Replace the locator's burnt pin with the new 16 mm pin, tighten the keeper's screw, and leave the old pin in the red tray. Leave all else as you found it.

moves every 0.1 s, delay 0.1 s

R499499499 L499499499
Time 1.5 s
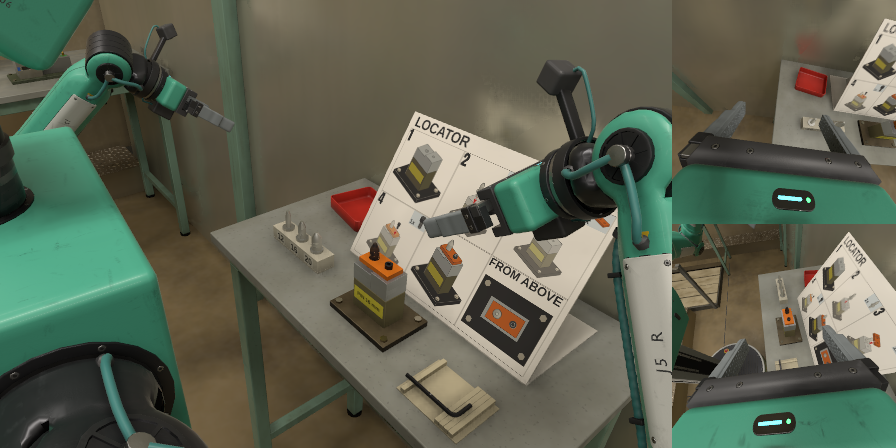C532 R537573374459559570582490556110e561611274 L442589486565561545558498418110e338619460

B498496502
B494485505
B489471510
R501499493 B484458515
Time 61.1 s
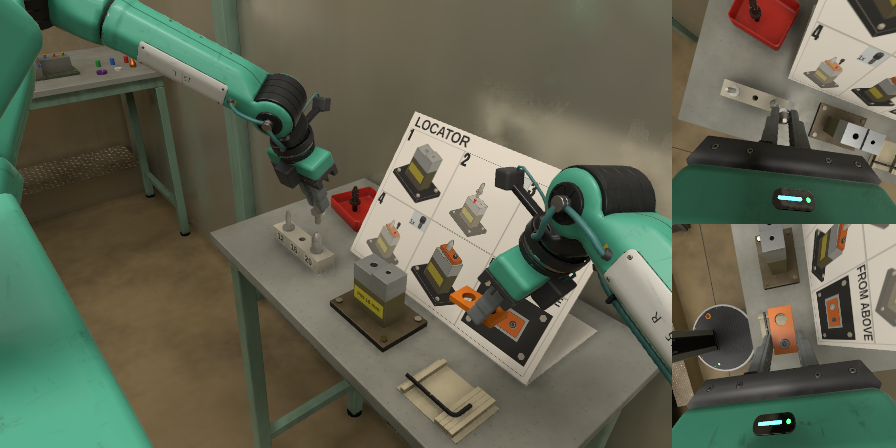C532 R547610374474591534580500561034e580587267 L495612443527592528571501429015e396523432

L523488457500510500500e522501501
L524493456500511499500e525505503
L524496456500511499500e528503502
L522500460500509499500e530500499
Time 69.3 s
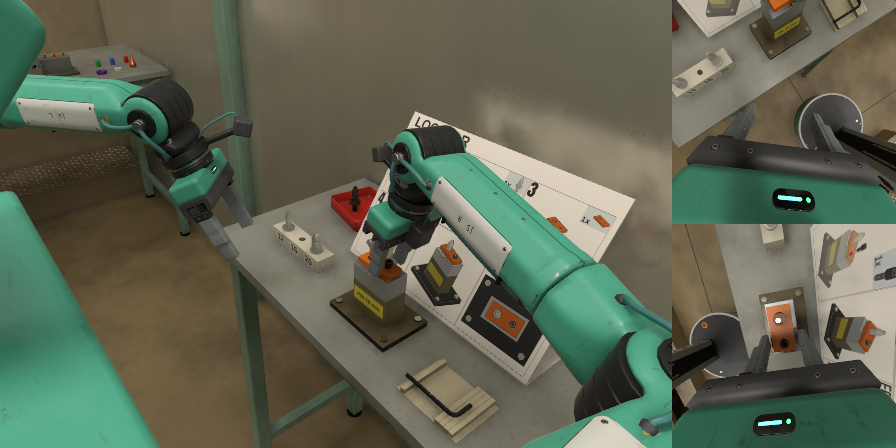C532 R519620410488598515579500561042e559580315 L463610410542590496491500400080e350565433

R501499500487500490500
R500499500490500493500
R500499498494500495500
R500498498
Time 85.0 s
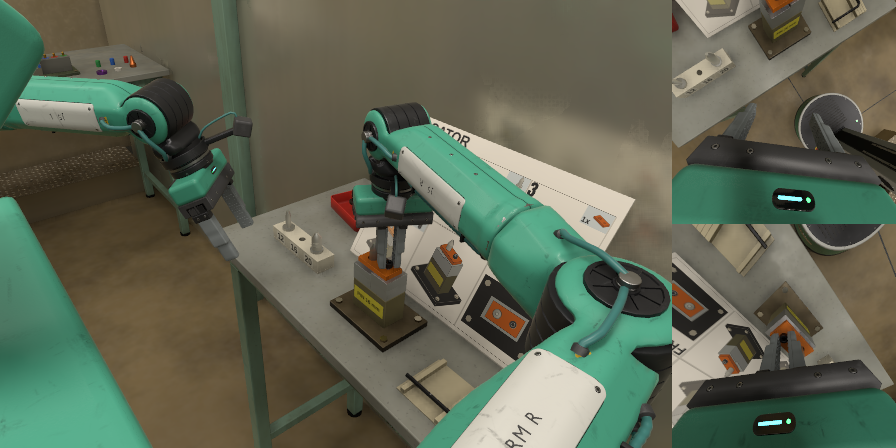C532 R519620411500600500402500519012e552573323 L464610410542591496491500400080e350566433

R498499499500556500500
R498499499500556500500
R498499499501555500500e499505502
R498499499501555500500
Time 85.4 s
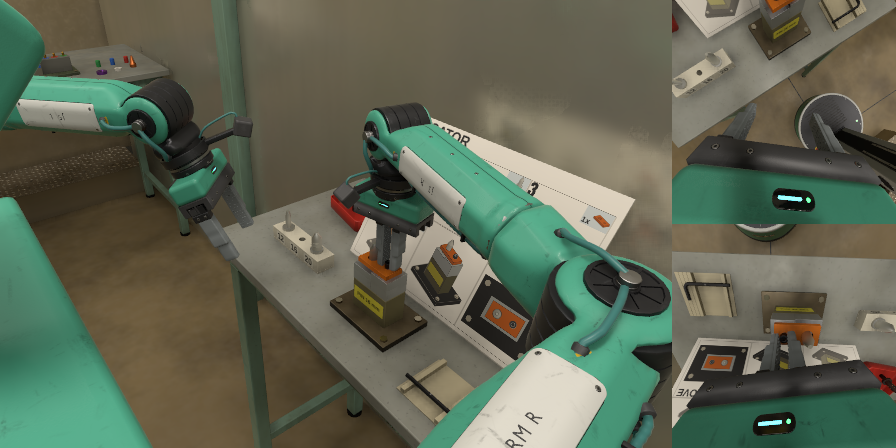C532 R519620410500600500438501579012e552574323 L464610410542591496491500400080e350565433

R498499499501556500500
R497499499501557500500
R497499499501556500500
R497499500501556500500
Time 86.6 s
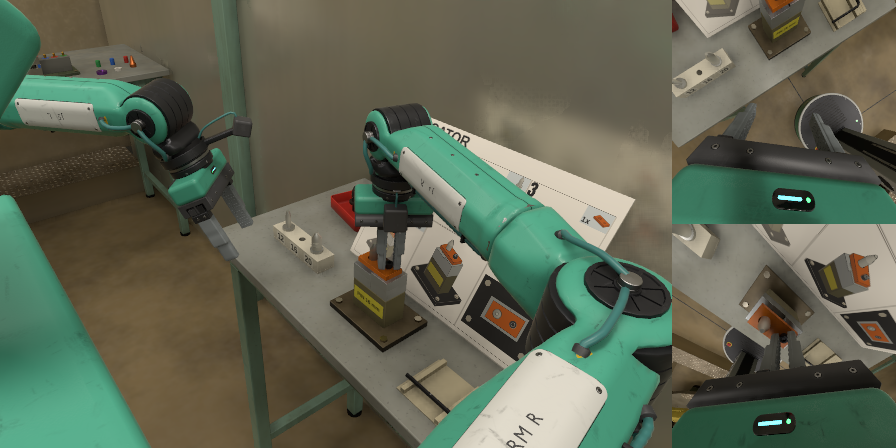C532 R519621410500600499598500478012e552573323 L464610410542591496491500400080e350565433

R499499501501556499500
R499499501501556499500
R499499500501556499500
R499499500501556500500
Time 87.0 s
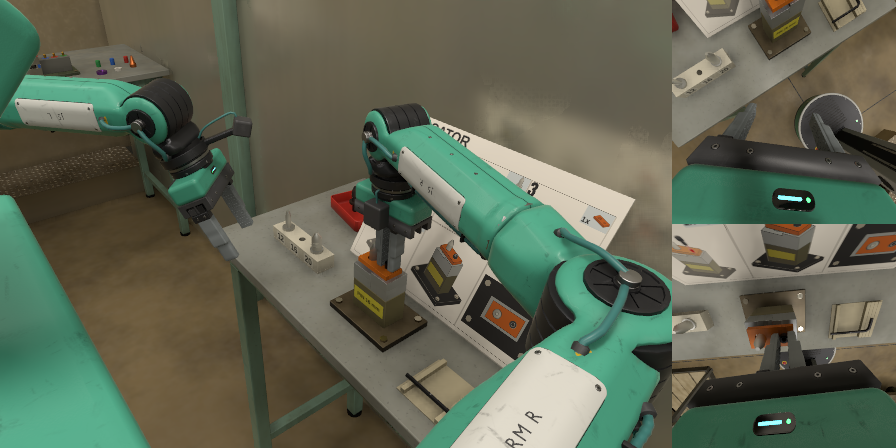C532 R519621410500600499542499409012e552573323 L464610410542591496491500400080e350565433

R499499500501556500500
R499499500501557499500
R499499500501557499500
R499499500501556500500
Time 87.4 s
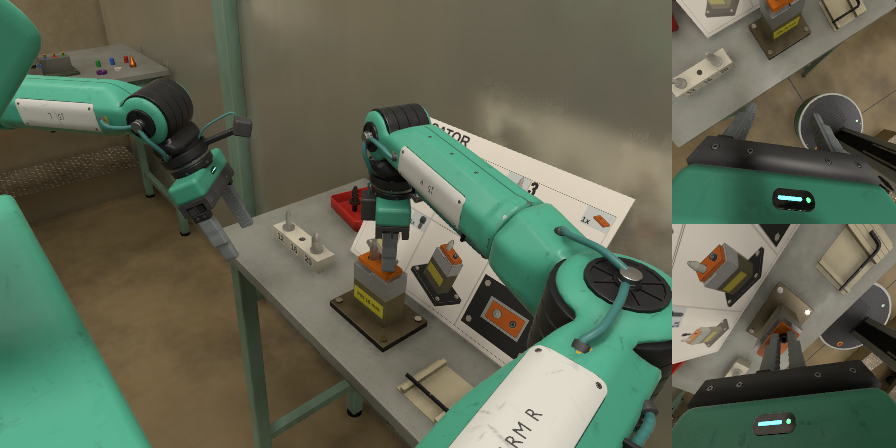C532 R519621410501600500463500407012e552572323 L464610410542591496491500400080e350565433

R499499499501553500514
R499499499501534500507
R500499499500509500500
R501499499500480500500
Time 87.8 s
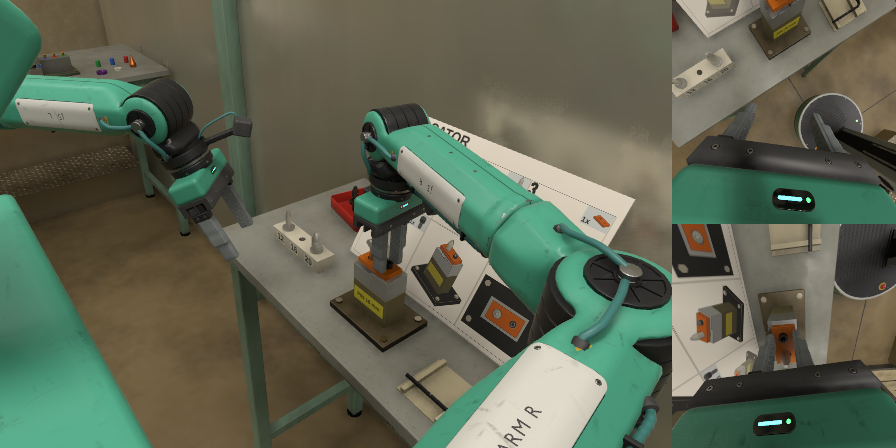C532 R519621411500600500423500436019e552572323 L464610410542590496491500400080e350565433

R500499498500457501500
R500499498500446501500
R500499498500444500500
R500499499501444500500
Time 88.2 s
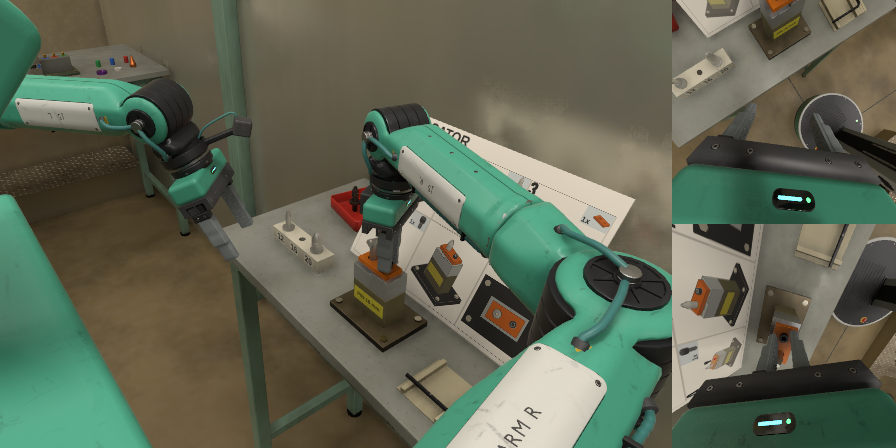C532 R519621411500600500474500403019e552572323 L464610410542591496491500400080e350565433

R499499499500445501500
R500499499500444501500
R500499499500444500500
R500499498501444500500
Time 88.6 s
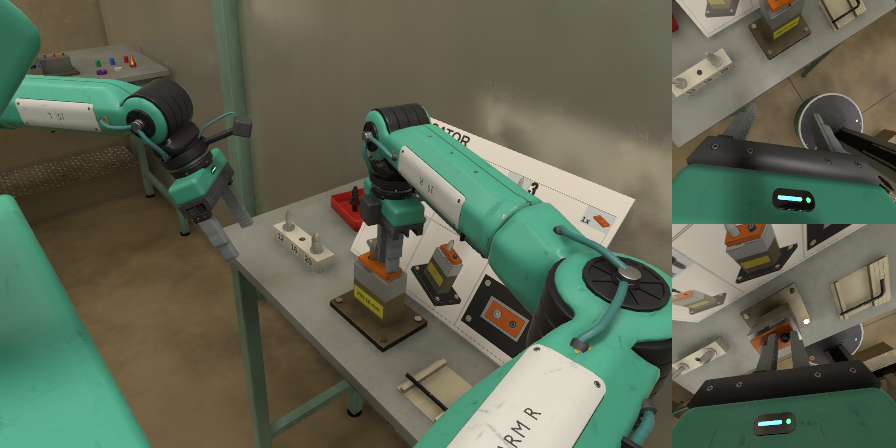C532 R519621411500600500562500421019e552573323 L464610410542591496491500400080e350565433

R499499498500445500500
R500499498500444501500
R500499499500444501500
R500499499500444501500
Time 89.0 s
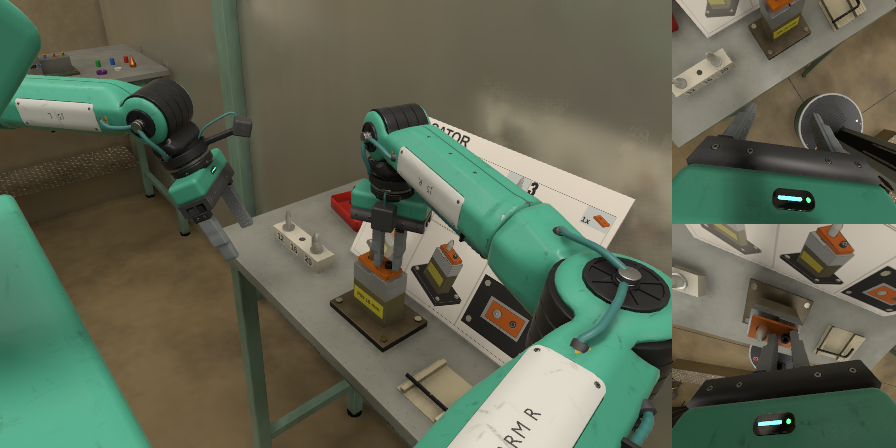C532 R519621411500600500598500481019e552573323 L464610410542591496491500400080e350565433

R499499498500445500500
R499499498501444500500
R500499498501444500500
R501499499500445501500
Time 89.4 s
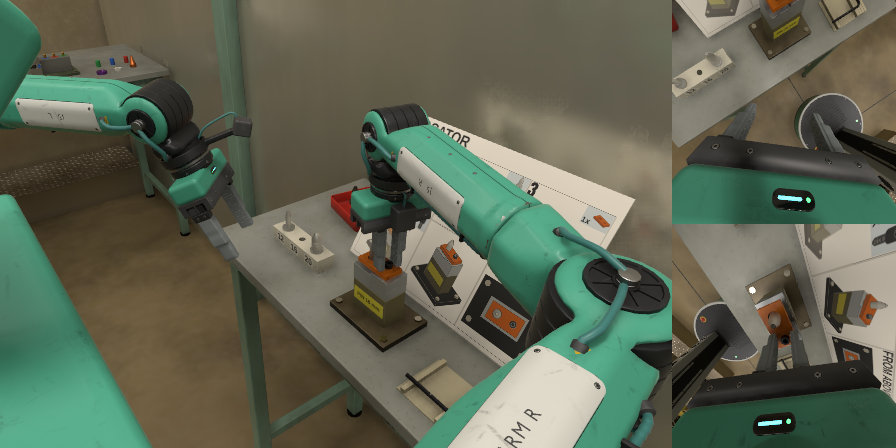C532 R519621411500600500575500566019e552573323 L464610410542591496491500400080e350565433

R500499499500444501500
R500499499500444500500
R500499498500445500500
R500498498500444500500
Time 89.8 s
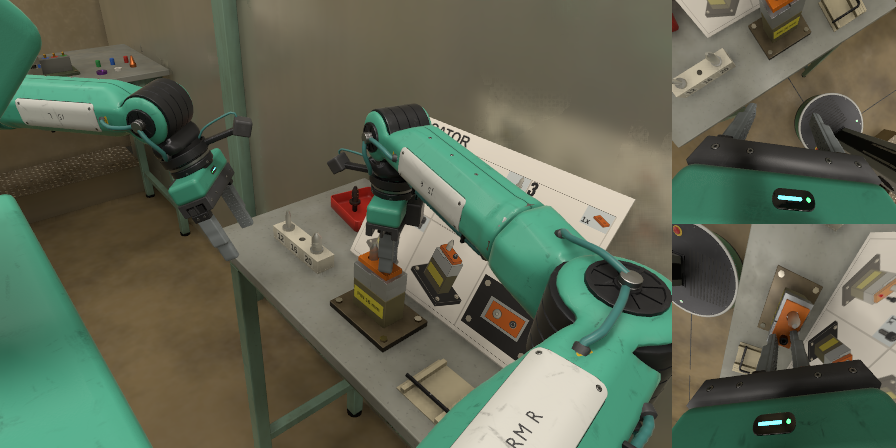C532 R519621411500600500514500599019e552573323 L464610410542591496491500400080e350565433

R500499498500444500500
R500499499500444500500
R500499499500445501500
R499499499500444501500
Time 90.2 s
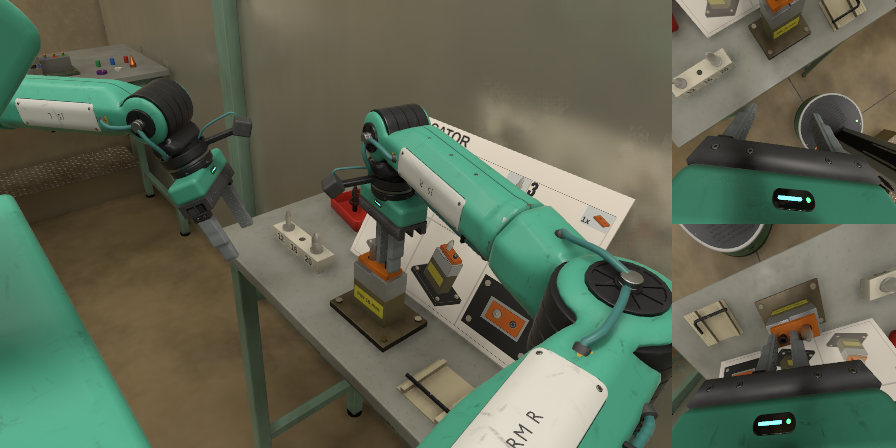C532 R519621411500600500437500578019e552573323 L464610410542591496491500400080e350565433

R500499498500444500500
R500499498500444500500
R500499498500448500500
R499499499500467500500
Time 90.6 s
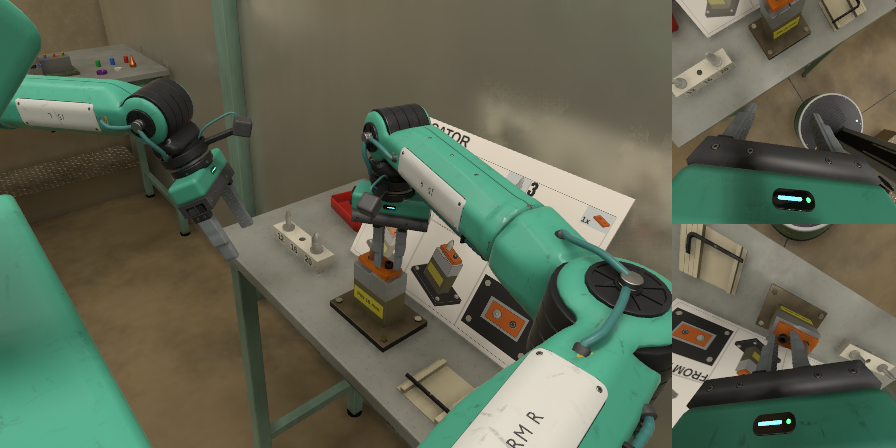C532 R519621411500600500400500507019e552574323 L464610410542591496491500400080e350565433

hold
hold
R500499498500500500481
hold
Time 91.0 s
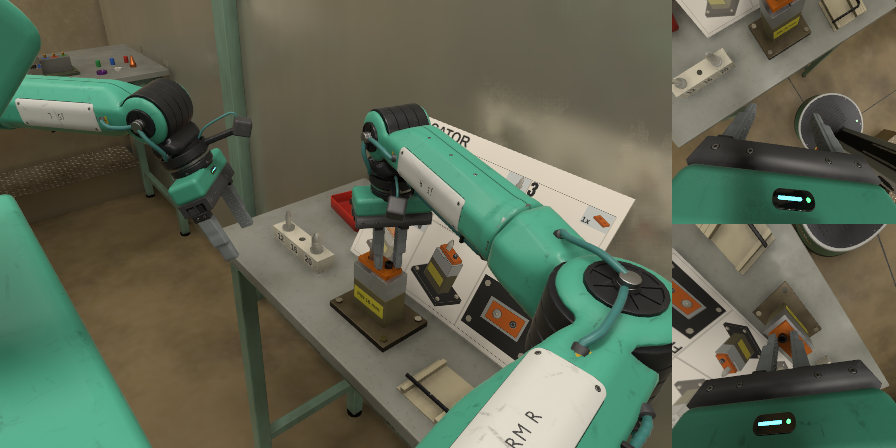C532 R519621411500600500401500488019e552573323 L464610410542591496491500400080e350565433

hold
hold
hold
hold
R499499498500523500500e498504502
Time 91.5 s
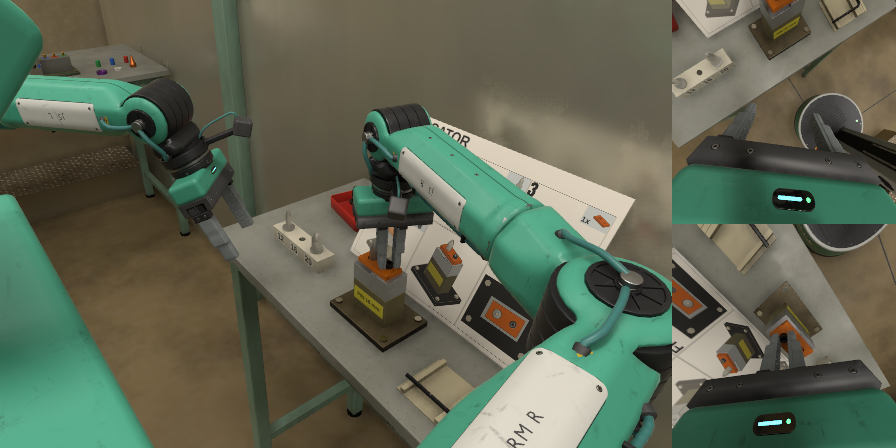C532 R519621411500600500400500490012e552573323 L464610410542591496491500400080e350565433

R499499498500546500500
R498499498500556500500
R498499498500555500500
R498499498500556500500
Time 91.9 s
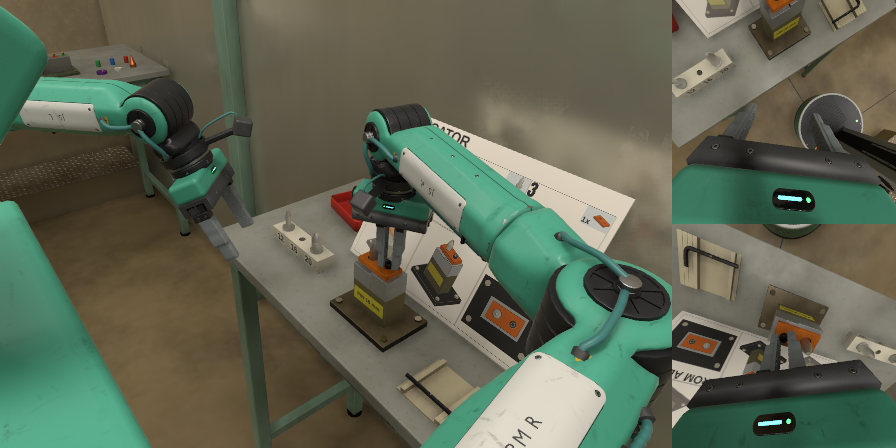C532 R519621411500600500417500556012e552574323 L464610410542591496491500400080e350566433

R498499498500557500500
R497499499500557500500
R497499499500557500500
R497499499500556500500
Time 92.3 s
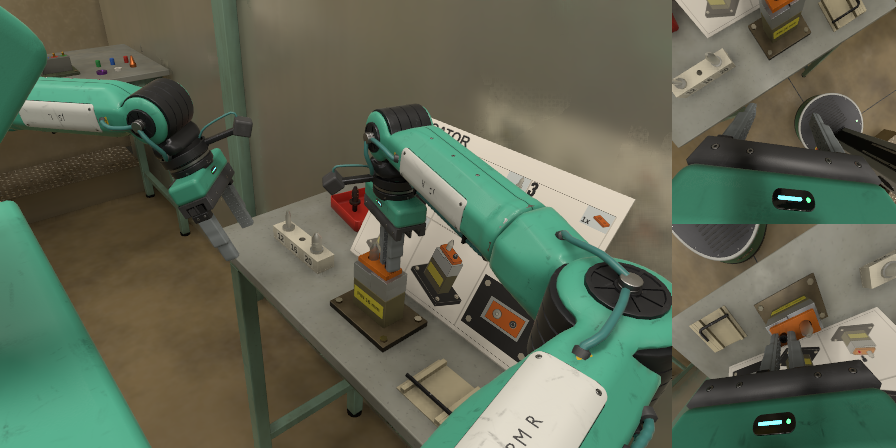C532 R519621410500600500485500599012e552573323 L464610410542591496491500400080e350566433

R497499499500556500500
R497499500501556500500e499503501
R497499500501556500500
R497499500501556500500
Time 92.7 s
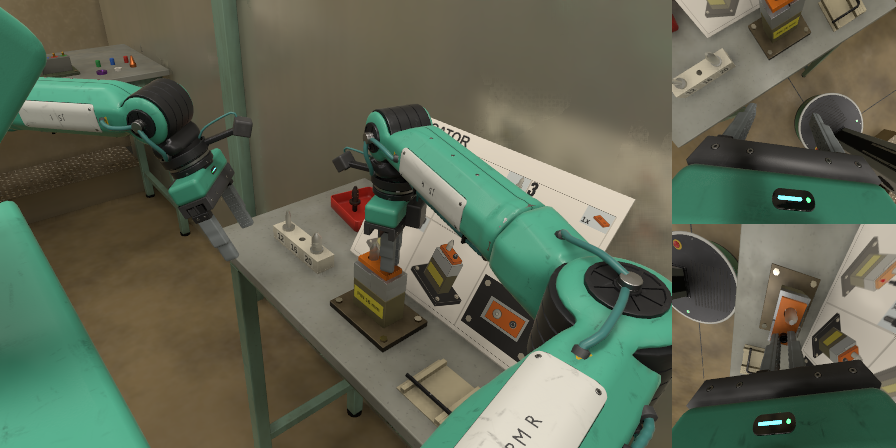C532 R519621410500600499561500579012e552574323 L464610410542591496491500400080e350566433

R497499500501557500500
R498499501501557500500
R498499501501557499500
R498499501501557499500
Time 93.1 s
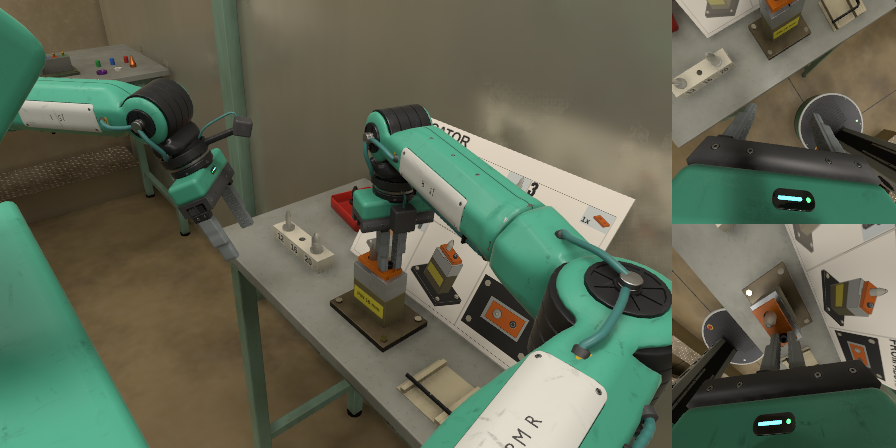C532 R519621410500600499600500499012e552573323 L464610410542591496491500400080e350566433

R498499501501556499500
R498499501501557500500
R499499501501556500500e499504502
R499499501501556499500
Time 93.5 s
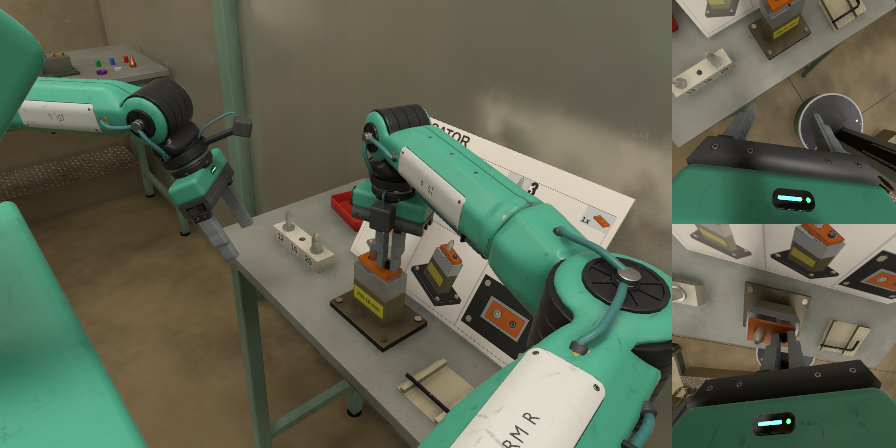C532 R519621410500600499575500434012e552573323 L464610410542591496491500400080e350566433

R499499501501556499500
R499499501501556499500
R499499500501556499500
R500499500501557499500
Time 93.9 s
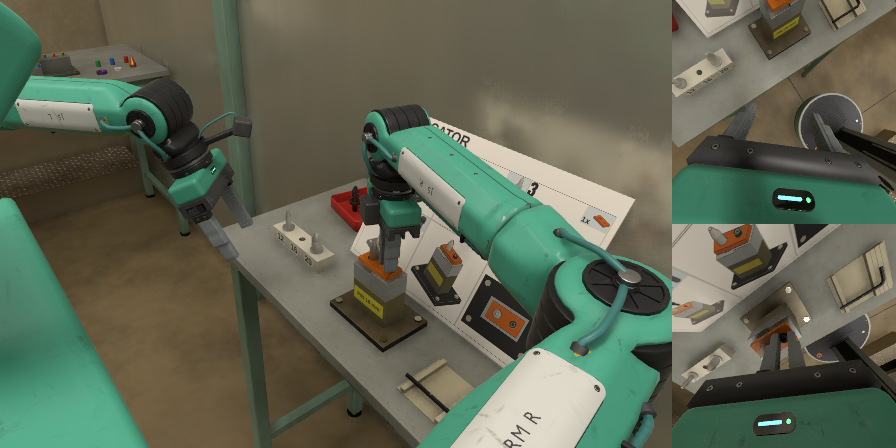C532 R519621410500600499504499400012e552573323 L464610410542591496491500400080e350566433

R500499500501557499500
R500499500501556500500
R500499499501553500514
R499499499501534500507
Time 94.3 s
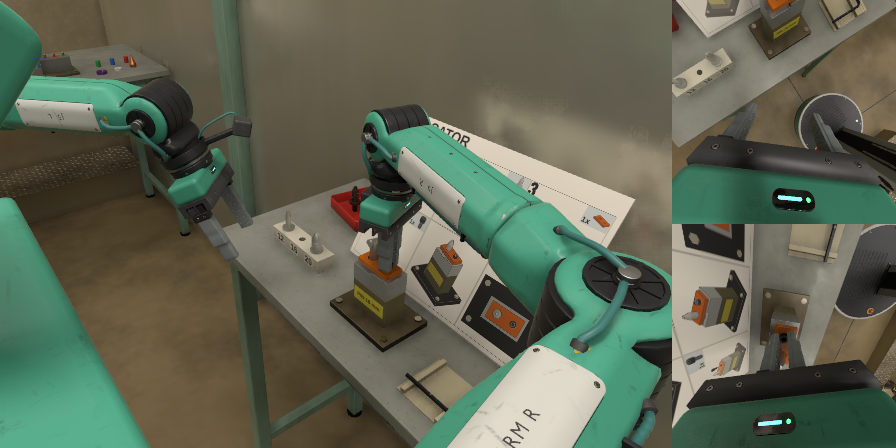C532 R519621411500600500430500428013e552572323 L464610410542591496491500400080e350566433

R499499499500513500500
hold
R500499498500496500500
R500499498500477500500
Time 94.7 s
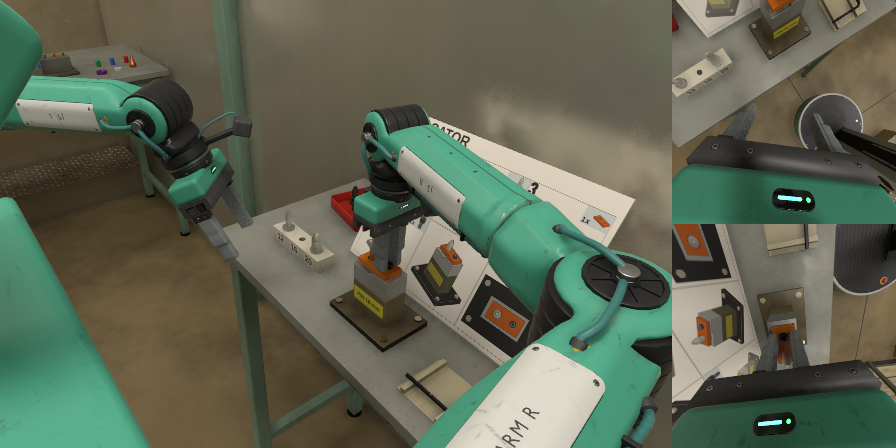C532 R519621411500600500424500435019e552572323 L464610410542591496491500400080e350566433

R500499498500457500500
R500499499500447500500
R500499499500445500500
R500499499500444501500
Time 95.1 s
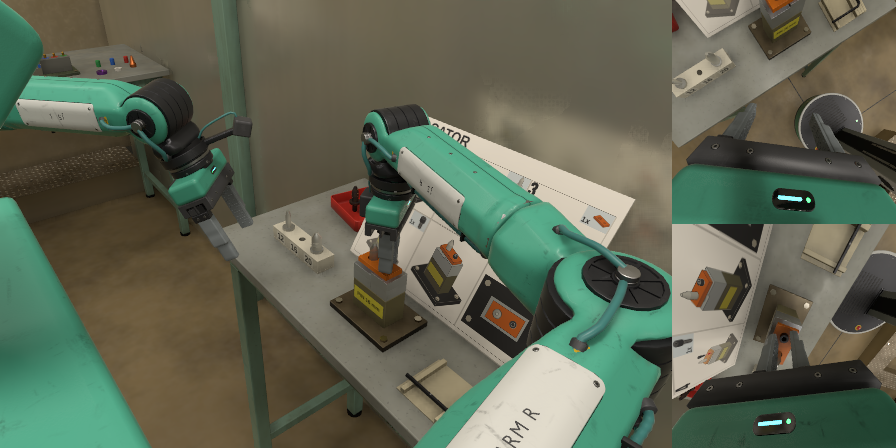C532 R519621411500600500494500400019e552572323 L464610410542591496491500400080e350566433

R499499498500444501500
R500499498501445501500
R500499499501444500500
R500499499500444500500
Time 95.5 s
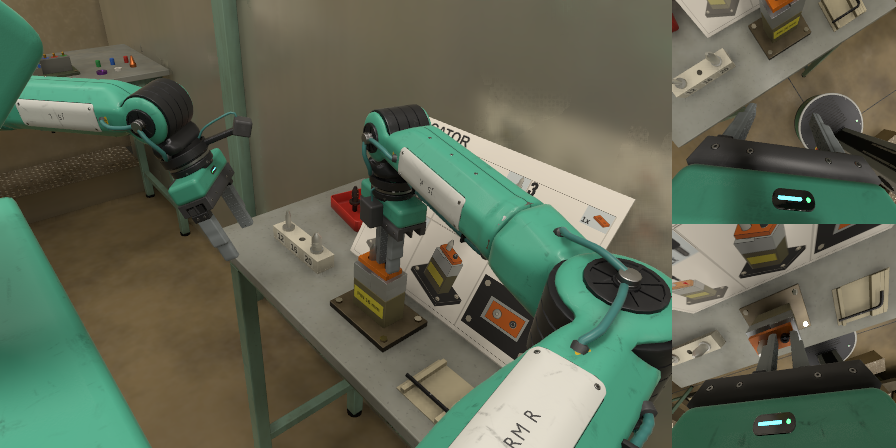C532 R519621411500600500561500421019e552573323 L464610410542591496491500400080e350566433

R499499498500445500500
R500498498500445501500
R500499498500444501500
R500499499500444500500
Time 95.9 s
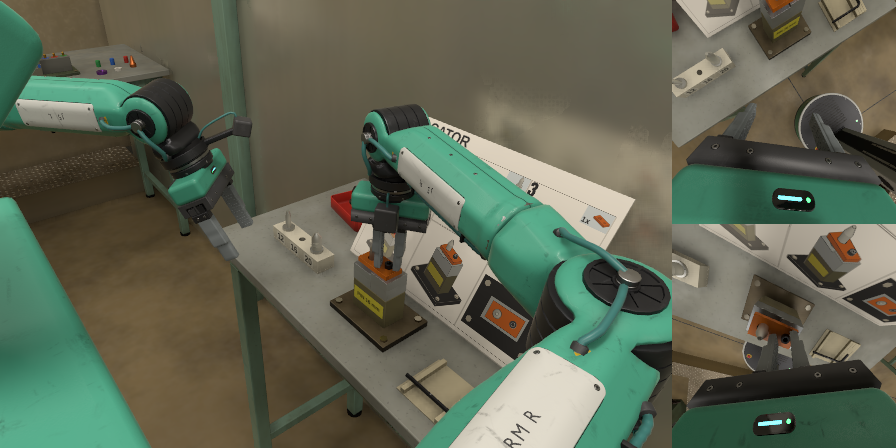C532 R519621410500600500600500501019e552573323 L464610410542591496491500400080e350566433

R500499499501445500500
R500499499500444501500
R500499498500444501500
R499499498500444500500
